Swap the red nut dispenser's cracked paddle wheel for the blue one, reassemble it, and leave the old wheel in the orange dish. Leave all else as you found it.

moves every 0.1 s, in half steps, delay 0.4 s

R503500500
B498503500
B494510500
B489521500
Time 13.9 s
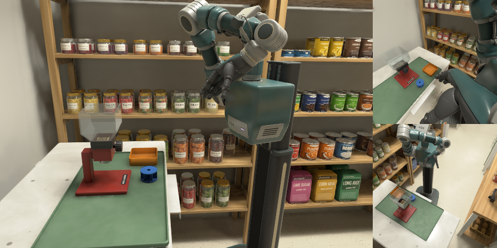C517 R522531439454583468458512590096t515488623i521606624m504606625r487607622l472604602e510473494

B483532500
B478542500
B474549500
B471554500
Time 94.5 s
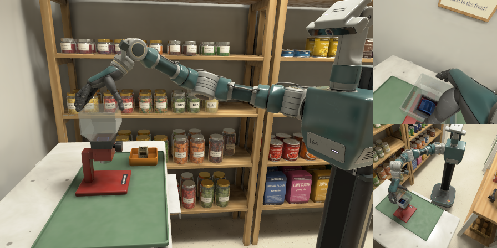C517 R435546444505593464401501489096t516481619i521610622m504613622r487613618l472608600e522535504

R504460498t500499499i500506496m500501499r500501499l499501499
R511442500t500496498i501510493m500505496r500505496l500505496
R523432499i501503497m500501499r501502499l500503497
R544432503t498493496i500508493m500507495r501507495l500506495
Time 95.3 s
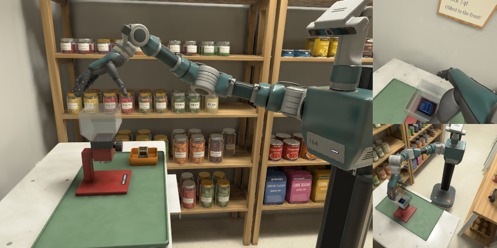C517 R440531444504593464401501489096t515475616i521618619m504619617r488620614l473613596e523529502

R528480499e509490514
R516490501e506494508
hold
hold
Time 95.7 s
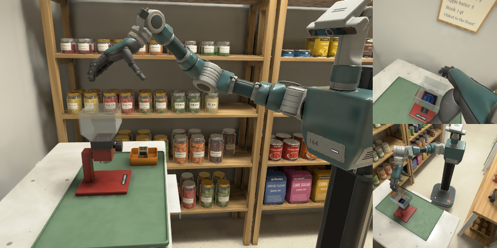C517 R451523445505593464401501489096t515469612i521624612m504624614r487624610l471620590e525527508

hold
hold
hold
hold
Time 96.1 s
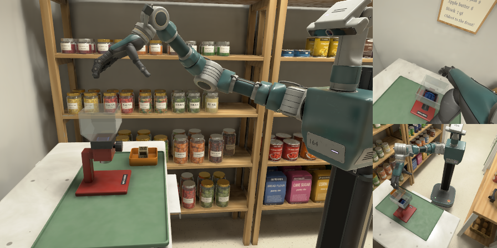C517 R453521446505593464401501489096t515469612i521624613m504624613r487624610l471621589e526526509

hold
hold
hold
hold
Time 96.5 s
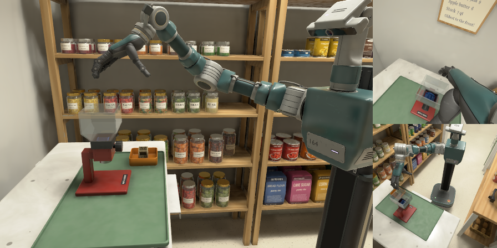C517 R453521445505593464401501489096t515469612i521624613m504624613r487624610l471621589e526526509

hold
hold
hold
hold
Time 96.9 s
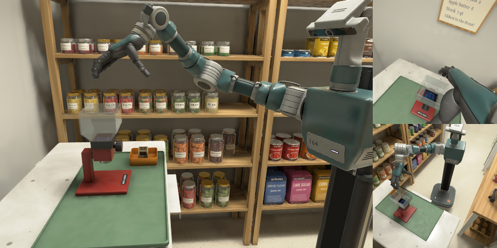C517 R453521445505593464401501489096t515469612i521624613m504624613r487624610l471621589e526526509

done
